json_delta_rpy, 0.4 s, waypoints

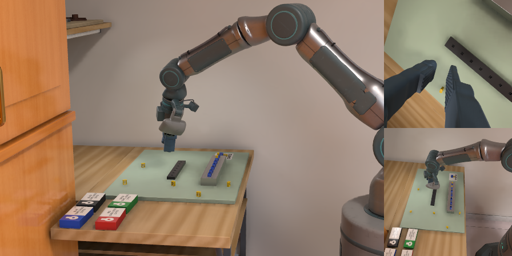R 733 -86 76, 23 -23 -94, -57 75 -33, 22. Base. Camera -192 1583 536, 44 -87 -21, -89 -45 -1

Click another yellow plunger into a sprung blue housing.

{"arm": {"position": {"x": 29.0, "y": 9.0, "z": -10.0}, "rotation": {"roll": -24.2, "pitch": 13.8, "yaw": 27.9}}, "base": {"forward": 0.0, "left": 0.1, "turn_left": 0.0}}
